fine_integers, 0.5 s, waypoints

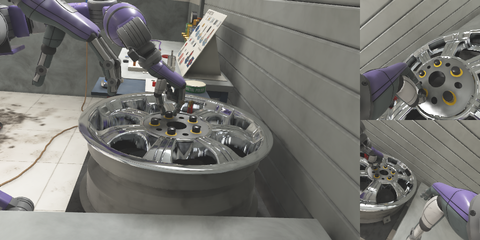R 418 -311 1043, 0 0 -100, 100 0 0, 96, tips 15 -12 123, 21 106 124, 4 106 125, -13 107 122. L 602 0 887, 0 0 -100, -100 0 0, 7, tips 15 -32 124, 15 -62 125, 7 -45 63, -10 -43 55. Base. Camera 525 -830 1197, 12 92 -37, 99 -9 10
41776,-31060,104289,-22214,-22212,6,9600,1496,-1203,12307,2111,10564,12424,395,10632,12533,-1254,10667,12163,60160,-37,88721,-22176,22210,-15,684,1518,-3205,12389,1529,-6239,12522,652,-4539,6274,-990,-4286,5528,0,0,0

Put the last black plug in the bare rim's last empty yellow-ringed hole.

41785,-31062,104272,-22215,-22208,9,9600,1492,-1200,12307,2113,10562,12425,393,10631,12533,-1256,10666,12164,60238,19,89134,-22175,22212,-11,1197,1502,-2909,12408,1511,-6545,12545,649,-4542,6267,-988,-4289,5520,3,2,1
